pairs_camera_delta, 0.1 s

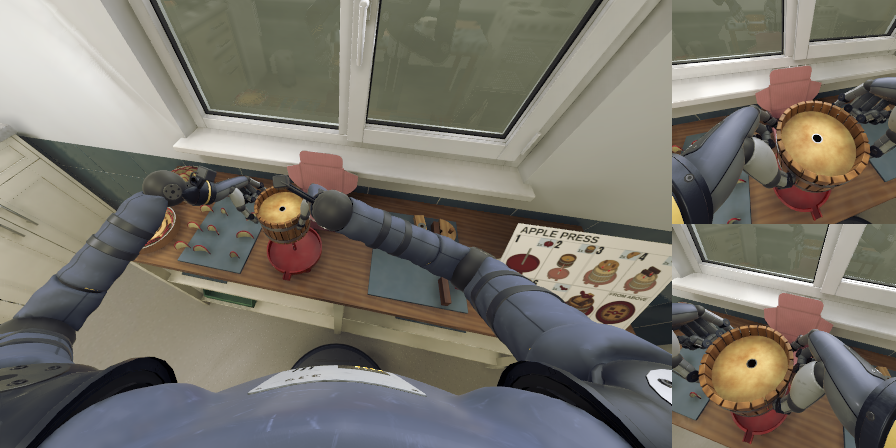R -94 -35 605, -51 40 76, 22 -79 57, 51, tips 3 3 123, 11 94 124, 6 44 70, -10 41 62, -21 39 56. L -202 -49 622, 58 56 59, -17 80 -58, 49, tips 4 -5 123, 11 -94 124, 6 -44 70, -10 -41 61, -21 -40 56. Base. Camera 753, 0 -57 -82

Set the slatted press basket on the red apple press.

R: position x=-9 y=+0 z=-4 rotation rx=+0.3 ry=-1.5 rz=-0.3 grip=-15 thumb thumb_x=+11 thumb_y=+10 thumb_z=+2 index index_x=+4 index_y=-13 index_z=+1 middle middle_x=+0 middle_y=+0 middle_z=+0 ring ring_x=+0 ring_y=-1 ring_z=+0 little little_x=+0 little_y=+0 little_z=+0 | L: position x=+12 y=+2 z=-6 rotation rx=+0.1 ry=+1.7 rz=+0.6 grip=-15 thumb thumb_x=+11 thumb_y=-9 thumb_z=+2 index index_x=+4 index_y=+13 index_z=+1 middle middle_x=+0 middle_y=+0 middle_z=+0 ring ring_x=+0 ring_y=+0 ring_z=+0 little little_x=+0 little_y=+0 little_z=+0 | base forward=+0 left=+0 turn_left=+0.0
